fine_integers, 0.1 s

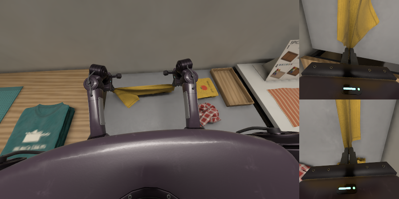R 538 -226 895, 17 0 -99, 99 0 17, 3. L 543 216 894, 17 0 -99, -99 0 -17, 3. Base. Head -6 62. Camera 119 -6 1482, 47 -5 -88, -10 -100 0
53831,-22626,89485,21329,21319,1857,291,54259,21626,89406,-21302,21384,-1835,343,0,0,0,-978,10796

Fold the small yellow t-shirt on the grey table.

55674,-22716,91024,21221,21198,2193,224,56061,21642,90940,-21156,21239,-2064,249,15,7,0,-974,10796
